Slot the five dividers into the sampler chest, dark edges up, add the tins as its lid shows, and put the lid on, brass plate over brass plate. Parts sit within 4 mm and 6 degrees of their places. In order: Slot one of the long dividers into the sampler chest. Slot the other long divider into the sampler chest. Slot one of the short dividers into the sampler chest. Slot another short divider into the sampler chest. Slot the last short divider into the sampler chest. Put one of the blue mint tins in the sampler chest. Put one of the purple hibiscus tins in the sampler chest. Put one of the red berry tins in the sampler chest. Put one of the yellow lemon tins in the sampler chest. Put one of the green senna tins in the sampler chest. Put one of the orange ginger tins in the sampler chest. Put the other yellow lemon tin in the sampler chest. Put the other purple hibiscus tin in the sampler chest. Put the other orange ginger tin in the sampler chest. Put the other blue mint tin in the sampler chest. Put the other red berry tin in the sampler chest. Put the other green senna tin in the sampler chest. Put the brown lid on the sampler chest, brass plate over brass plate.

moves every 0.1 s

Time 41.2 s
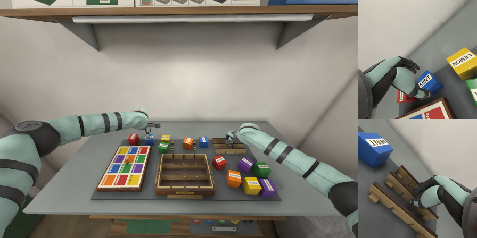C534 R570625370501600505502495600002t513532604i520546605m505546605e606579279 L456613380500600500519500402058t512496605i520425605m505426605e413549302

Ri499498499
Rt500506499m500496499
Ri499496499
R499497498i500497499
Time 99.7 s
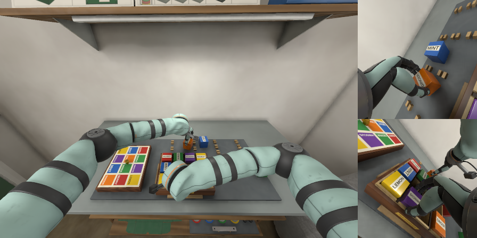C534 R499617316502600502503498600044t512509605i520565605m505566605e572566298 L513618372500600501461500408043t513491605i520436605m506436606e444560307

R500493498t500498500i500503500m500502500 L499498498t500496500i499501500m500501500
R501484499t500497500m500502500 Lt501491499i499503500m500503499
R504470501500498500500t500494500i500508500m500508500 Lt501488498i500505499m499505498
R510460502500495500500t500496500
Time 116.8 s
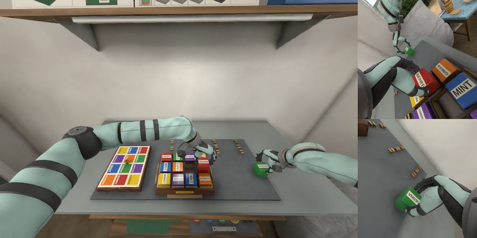C534 R594618331500600499499501600047t513510604i520569605m505570606e631554246 L527610329500600499400500502041t512490605i520436605m505436606e435559307

Ri500495500m500494500 L499520499t500497500i500501500m500501500
Rt500499500i500495500m500494500 L500514498501500499500t500501500i500499500m500499500
Rt500501500i500499500m500499499 L500507499t500501500i500499500m500499500
Rt500506500i499498500m500498499 Lt500502500i500498500m500498500
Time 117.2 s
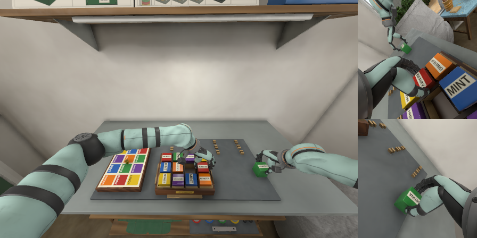C534 R594619331500600500499500600043t513509605i520565605m506565606e631554246 L527617329501600500400501502044t512492605i520435605m505436605e435563307

Rt501512499i499498500m500498499 L499494499t500502500i500497500m500497500
Rt501513498i499496499m500496499 L498488499t500499500i500503500m501500500
Rt501512498i500494499m500494499 L495484500t500499500i500505500m500501500
L488484500500499500500m500501500
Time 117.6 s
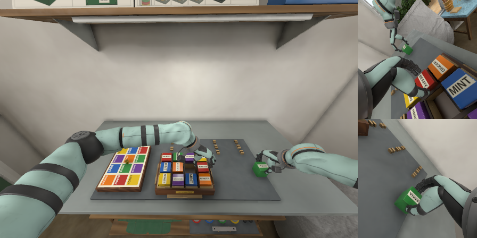C534 R594619331500600499499500600041t513512604i520566605m506566605e631554246 L526613329501600500400501502044t512492605i520436605m506435605e434561307

R499494499t500511499 L472489502500497500500t500497500i500501500m500502500
R499488499 L458495503500496500500t501492499i500501499m500504499
R496475499501499499500 L450498504500496500500t500495500i500502500m500505500e461496491
R492462498501496499500 L446499505500496501500t500495500i500502500
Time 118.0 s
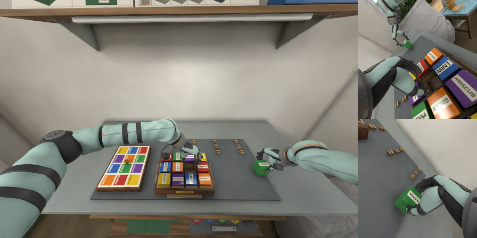C534 R593613331500600500498500600041t513512604i520566605m506566605e631551245 L510610331501600500400501497036t513487604i520439605m505438605e419558304

R479459498500489500500 L445499505499495501500t500495500
R465464498499482500500 L445499505499495500500
R454474499500475500500 L445499506500495500500i500502500m500502500
R447485499500471500500 L445499506500495501500t500499500i501500500m500500499
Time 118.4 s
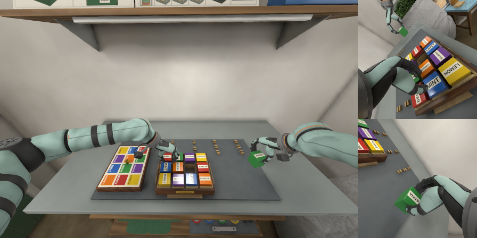C534 R580599330501600500472500596041t513512605i520566605m506566605e630548249 L486610334501600500401501489030t513483604i520440605m505440605e401558296

R445493498500471500500 L446500506499495501500t500498500i500501500m500501500
R445496498500471501500 L446499506500495500500t500499500i500499500m500499500
R446498498500470501500 L446499505500495500500e474493476
R445499498500470501500 L446499505500495501500
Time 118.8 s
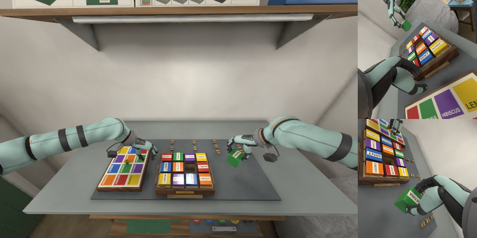C534 R556597330501600500433500574041t513512605i520566605m506566605e625554262 L462611337501600500402501482029t513482604i520440605m505440605e387556284

R446499498500471501500 L448499505500496501500
R446498498500471500500 L452500504500496501500
R446498498500470500500 L462505503500496500500
R447499498500471501500 L474510502
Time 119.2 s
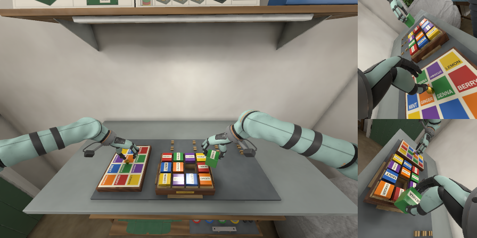C534 R531597330501600500407501536041t513512605i520566605m506566605e611561279 L442612339500600500403501475029t513481604i520440605m505440605e380554275

R452502498501474501500 L486508501500499501500
R461506497501478500500 L495503500
R475508497500485500500
R487508498500492501500
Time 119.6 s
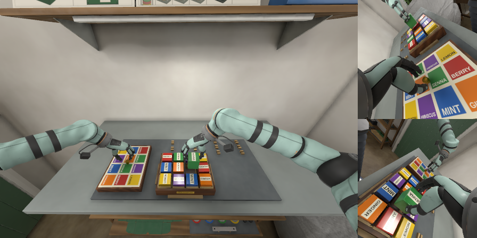C534 R514600329501600500400501504041t513512605i520566605m506566605e597565289 L438615340500600500403500474029t513481604i520440605m505440605e379555274

R495504499
R500500499
hold
hold
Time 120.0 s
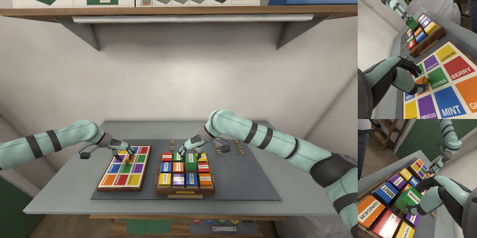C534 R512602329500600500400500501041t513512605i520566605m506566605e595567290 L438614340500600500403500474029t513481604i520440605m505440605e379555274

hold
Rt502512499m499494499
R502499499 L502498499
R503499498 L503498499
hold
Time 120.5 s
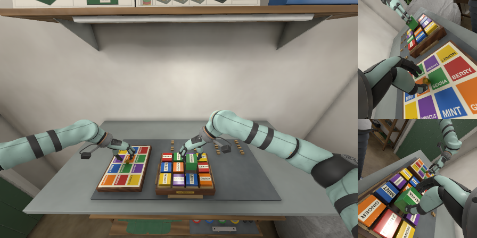C534 R513602329500600500400500501041t514512605i520566605m505566605e596567290 L438614340500600500403500474029t513481604i520440605m505440605e379555275

hold
R501498499
hold
R501499499t500515497i499492499m500493498 L501499499
R501501499501499500500t500520496i499490499m500491498 L501502498
R501505499502498500500 L501506498499500499500t500497500i500504500m500504500
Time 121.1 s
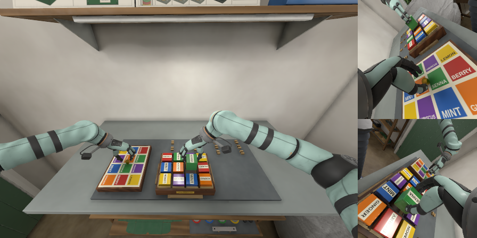C534 R513602329500600501400500500041t513513605i520566605m505566605e596567290 L439616340500600500403500475029t513481604i520440605m505440605e379556275

R501511499t500521496i499489499m500490498 L501511499t500496500i500505500m500505500
R501517499 L501513499i500505500m500505500
R501521499 L501510499t499496500i500505500m500505500
R501521499t501513498i499493499m500493499 L501505499t499496500i500505500m500505500
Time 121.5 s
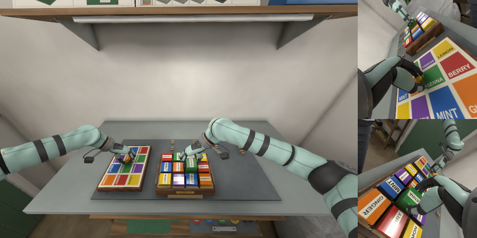C534 R513611329500600501400500500040t512513605i520565606m506566606e595572289 L439621340501600499403501474018t513477604i520446605m505446605e380559275

R501515498t500503500i500498500m500498500 Li500505500m500505500
R501508498t500499500i500501500m500501500 Lt500496500i500505500m500505500
R500503499t500499500i500502500m500502500 Lt500501500i500505500m500505500
R501499499t500498500i500502500 Lt500499500i500501500m500501500
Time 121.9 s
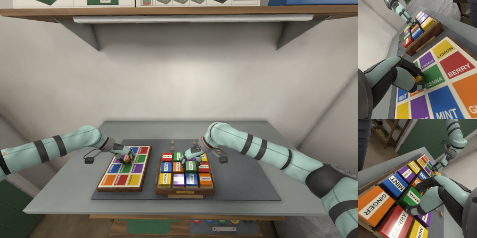C534 R513615329500600502400500500044t512511605i520567606m506567606e595575288 L439621340501600499403501474013t512476605i520451606m505450606e380559275

R502492499t500497500i500502500m500503500 Lt501491498i499504499m500504498
R503481499t501495500i500504500m500504500 Lt502483495i498506497m500506496
R506468500501501500500i500503500 Lt502479493i498508497m499508496
R514462500501504500500t500498500 Lt502481493
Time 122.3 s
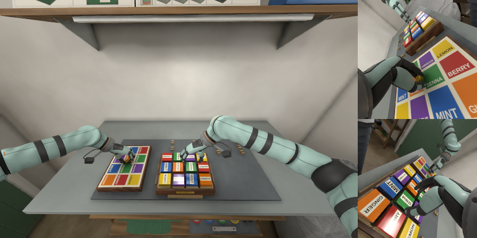C534 R515605330500600503400500501051t513507605i520571606m506571606e597570288 L439621340501600499403500474010t512474604i520451605m505450605e380559275

R530467502500508500500m500500499 Lt502481494i498510497m499510496
R544476503499511501500t500501500
R551486504499514501500 L502497499
R554495505499515500500 L501493499
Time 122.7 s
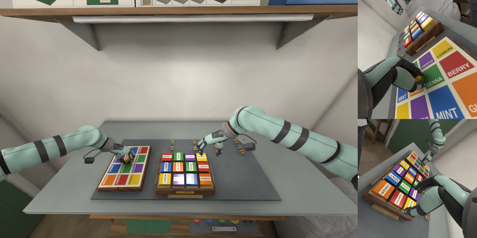C534 R534596331499600502402499520051t513508605i520571606m506571605e609563281 L439621340501600499403500475010t512474604i520451606m505451606e380559275

R555498505499515499500 L501484499
R555498504499515500500 L501474499
R554499504499514500500e523490473 L500465499e500482499
R552499504500514499500i500499500 L500464499
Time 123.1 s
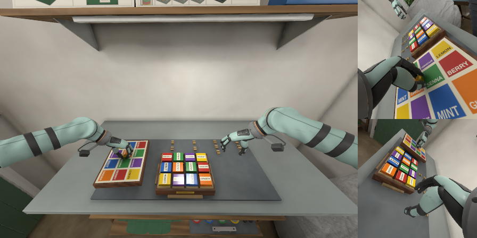C534 R558596334500600500409499541051t513508605i520571606m506571605e621559268 L439609340501600500403500474010t513474605i520451606m505451606e379554274

R549499504500513499500 L501473499
R541499504500511499500 L500484499
R527499502500508499500 L500492499
R514499501500504500500
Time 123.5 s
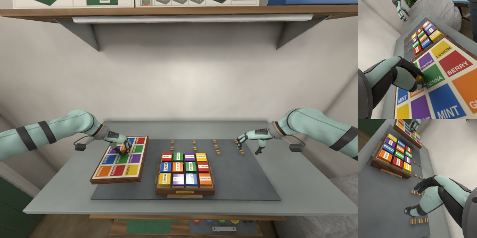C534 R574597336500600500416500554050t513508605i520570606m506571605e626556259 L439604340500600499403500474010t513474605i520451606m505451606e379551274

R505498500500502500500
hold
hold
hold
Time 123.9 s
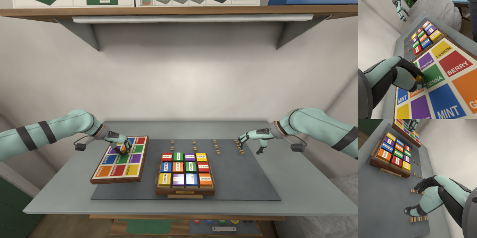C534 R574596336500600500417500555050t513508605i520570606m506571605e627556259 L439604340501600499403500474010t513474605i520451606m505451606e379550274

Lt501481493i499510496
hold
R499499498 L499498499
hold
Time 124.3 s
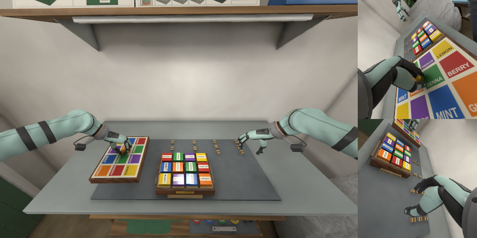C534 R574596335500600500417500555050t513508605i520570606m506571605e627556259 L438604340501600499403500474010t512474604i521452605m505451606e379551274

hold
L505492498500497501500
L512487498500492501500
L526486496500484501500
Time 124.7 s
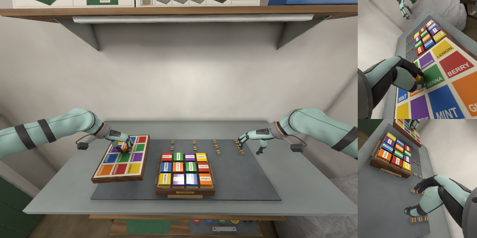C534 R574596335500600500417500555050t513508605i520570606m506571605e627556259 L442601339499600499406499466010t512473604i521452605m505451606e379549274

L541488495499475502500
L550492494498470502500
L554496493499468502500
L555497493499467503500
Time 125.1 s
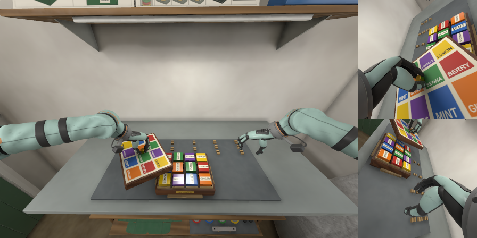C534 R574597336500600500417500555050t513508605i520570606m506571605e627556259 L464599337496600496431494428009t512473604i521452605m505451606e385544282

L556497494499466503500
L556497494500465503500
L555498494501466503500
L555498494501466503500e577483533
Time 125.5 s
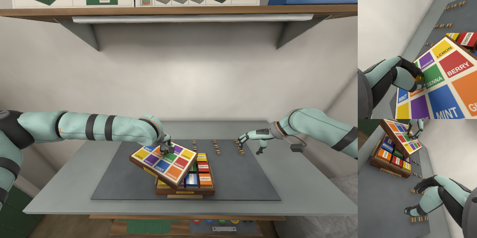C534 R574597335500600500417500555050t513508605i520570606m506571605e627556259 L488599335495600493476492403009t512473604i521452605m505451606e408540299

L553497494501467504500e581478523
L546497494501471504500
L537497494501477503500
L523499495500485502500
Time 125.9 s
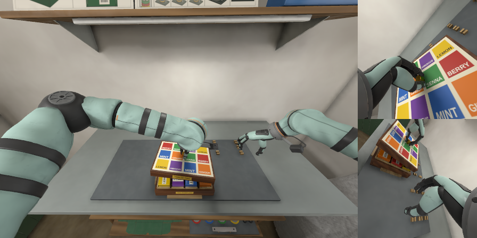C534 R574597336500600500417500555050t513508605i520570606m506571605e626556259 L507600333492599491516492402009t512473604i521452605m505451606e440532305

L510499498500492501500
L502500499
L499500499
hold
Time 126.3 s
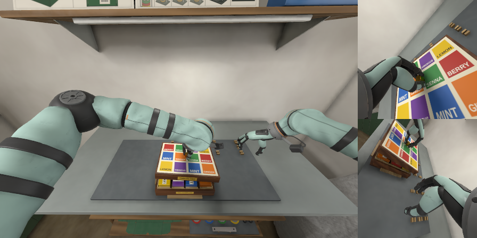C534 R574597336500600500417500555050t513508605i520570606m506571605e626556259 L509601333492599491521493402009t512473604i521452605m505451606e446531305

L499499499
hold
R499498499
hold
hold
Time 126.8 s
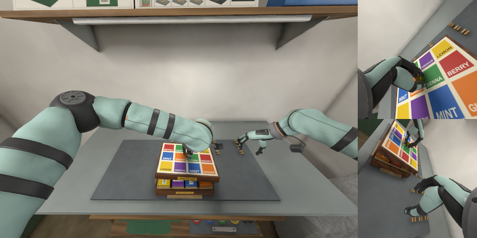C534 R574597336500600500417500555050t513508605i520570606m506571605e626556259 L509601333492599491521493402009t512473604i521452605m505451606e446532305

hold
hold
L499497498
L498497498
hold
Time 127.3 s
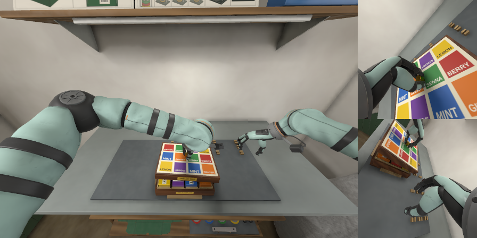C534 R574597336500600500417500555050t513508605i520570606m506571605e626556259 L508601333492599491520493402009t512473604i521452605m505451606e446531305

hold
hold
L499499499
L500501499501499501500
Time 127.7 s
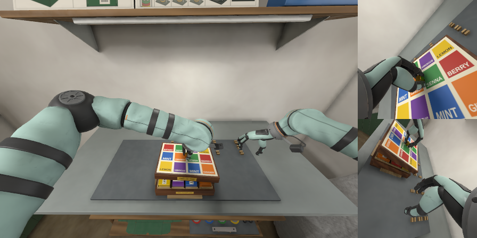C534 R574597336500600500417500555050t513508605i520570606m506571605e626556259 L508601333492599491520493402009t512473604i521452605m505451606e446532305

L500504500501498501500
L500508499501498501500
L500509499
L499508499
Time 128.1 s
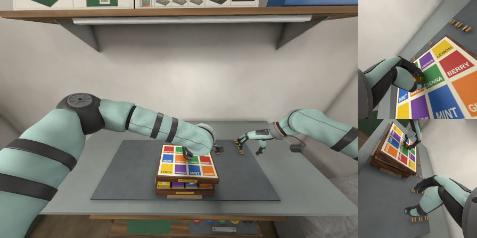C534 R574597336500600500417500555050t513508605i520570606m506571605e626556259 L509605333490599492523494403009t512473604i521452605m505451606e448533305

L497505497499500500500
L496503495499500501500
L495502494499500501500
L494501494
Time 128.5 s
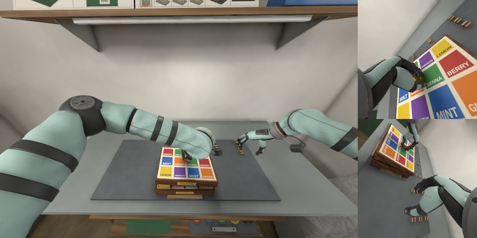C534 R574597336500600500417500555050t513508605i520570606m506571605e626556259 L508607332489599490523493403009t512473604i521452605m505451606e448535306

L495501495
L496502496
L497503496501500499500t503481493i497510496m500510495
L497503497502500498500
